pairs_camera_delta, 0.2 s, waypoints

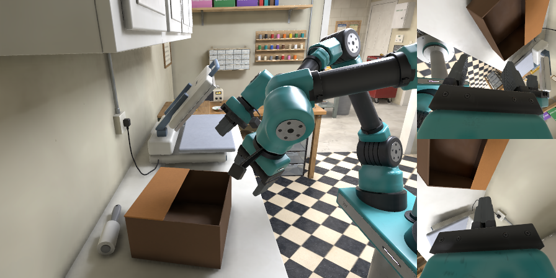R 41 -29 860, -69 70 19, -61 -41 -68, 0. L 97 86 620, -25 68 69, -54 -69 48, 68. Camera 1479, -3 -93 -36

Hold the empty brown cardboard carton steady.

R: position x=-22 y=+39 z=-10 rotation rx=-4.7 ry=+9.0 rz=+2.0 grip=+1 | L: position x=-31 y=+21 z=+13 rotation rx=-9.2 ry=+8.6 rz=+8.9
